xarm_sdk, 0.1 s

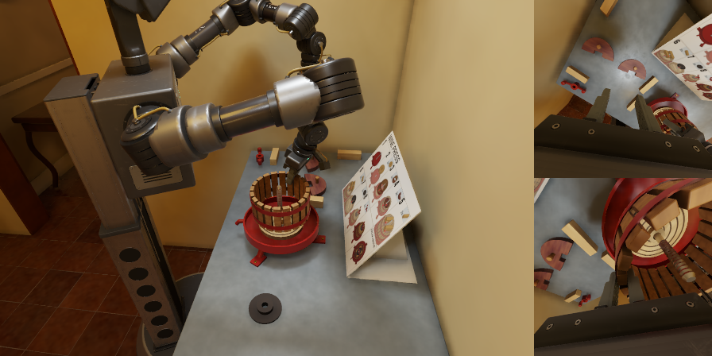R 427 -91 189, -22 26 -94, -74 -67 -1, 16. L 579 131 336, 1 0 -100, 1 -100 0, 44. Base. Camera 164 -901 783, 18 80 -57, 96 -26 -7
right.set_servo_cartesian([426.8, -90.7, 188.6, -179.1, 20.1, -47.7])
right.set_gripper_position(121)
left.set_servo_cartesian([579.5, 131.2, 335.5, 179.8, -0.3, 0.4])
left.set_gripper_position(342)
base.move(0.0, 0.0, 0.0)

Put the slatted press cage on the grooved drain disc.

right.set_servo_cartesian([426.3, -91.2, 183.5, -180.1, 20.0, -48.0])
right.set_gripper_position(0)
left.set_servo_cartesian([579.3, 131.6, 335.3, 179.8, -0.3, 0.4])
